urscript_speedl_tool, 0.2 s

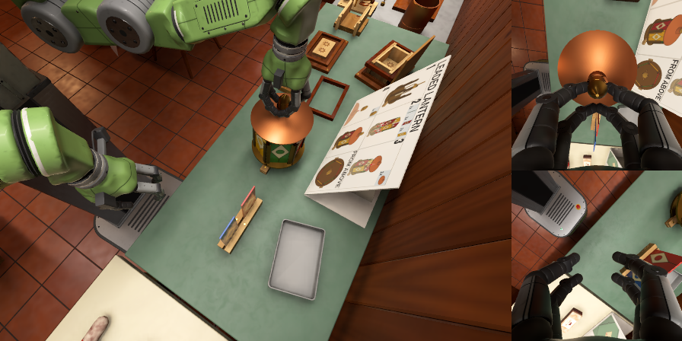R -249 491 179, 7 99 12, 96 -10 25, 47, tips 18 -32 147, 18 31 147, -18 31 147, -18 -31 147. L 56 455 380, -1 100 0, 90 1 -43, 20, tips 18 19 146, 18 -18 145, -18 -5 145, -18 5 145. Base. Camera 703, -1 91 42, 100 1 0

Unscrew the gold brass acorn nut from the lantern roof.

speedl(in_tool([0.000, 0.000, 0.000, 0.00, 0.00, 0.00]), a=5) # right
rq_move(161) # right
set_thumb([0.000, 0.000, 0.000]) # right
set_index([0.000, 0.000, 0.000]) # right
set_middle([0.000, 0.000, 0.000]) # right
set_ring([0.000, 0.000, 0.000]) # right
speedl(in_tool([0.010, 0.037, -0.004, -0.03, 0.04, -2.18]), a=5) # left
rq_move(244) # left
set_thumb([0.000, 0.000, 0.000]) # left
set_index([0.000, 0.000, 0.000]) # left
set_middle([0.000, 0.000, 0.000]) # left
set_ring([0.000, 0.000, 0.000]) # left
set_base([0.000, 0.000, 0.00])
